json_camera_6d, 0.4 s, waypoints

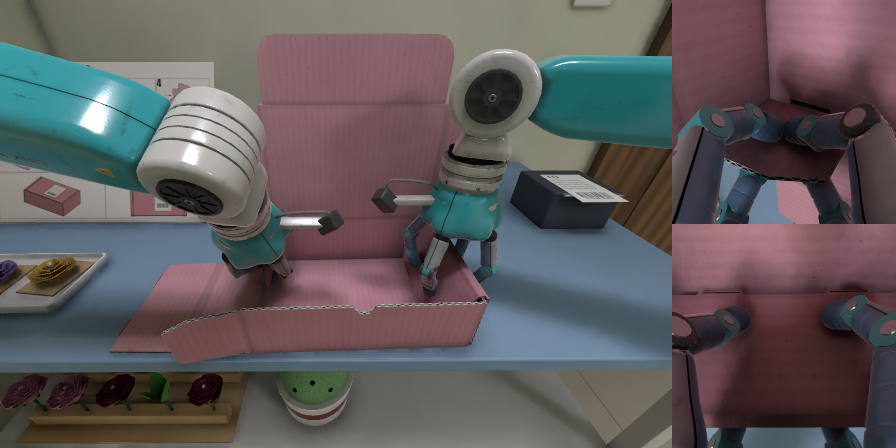R 140 64 366, 0 85 52, 69 -38 61, 44, tips 0 -36 123, 40 0 123, 0 21 123, -22 0 123. L -96 45 392, -3 43 90, 72 63 -28, 4, tips 0 9 117, 10 0 117, 0 -8 116, -7 0 116. Base. Head 0 32. Camera 288, 0 -85 -53
{"right": {"position": [0.140, 0.064, 0.366], "rotation": [-0.722, -0.362, 0.590, 0.692, -0.379, 0.615], "gripper": 0.044, "thumb": [0.000, -0.036, 0.123], "index": [0.040, 0.000, 0.123], "middle": [0.000, 0.021, 0.123], "ring": [-0.022, 0.000, 0.123]}, "left": {"position": [-0.096, 0.045, 0.392], "rotation": [0.693, -0.641, 0.329, 0.720, 0.633, -0.285], "gripper": 0.004, "thumb": [0.000, 0.009, 0.117], "index": [0.010, 0.000, 0.117], "middle": [0.000, -0.008, 0.116], "ring": [-0.007, 0.000, 0.116]}, "base": [0.000, 0.000, 0.000], "head": [-0.001, 0.557]}

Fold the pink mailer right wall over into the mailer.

{"right": {"position": [0.142, 0.065, 0.368], "rotation": [-0.723, -0.362, 0.589, 0.691, -0.380, 0.615], "gripper": 0.000, "thumb": [0.000, -0.011, 0.114], "index": [0.004, 0.000, 0.109], "middle": [0.000, -0.010, 0.103], "ring": [0.010, 0.000, 0.103]}, "left": {"position": [-0.096, 0.047, 0.394], "rotation": [0.693, -0.641, 0.330, 0.721, 0.630, -0.288], "gripper": 0.000, "thumb": [0.000, 0.000, 0.111], "index": [-0.008, 0.000, 0.104], "middle": [0.000, 0.008, 0.104], "ring": [0.009, 0.000, 0.104]}, "base": [0.000, 0.000, 0.001], "head": [0.000, 0.557]}
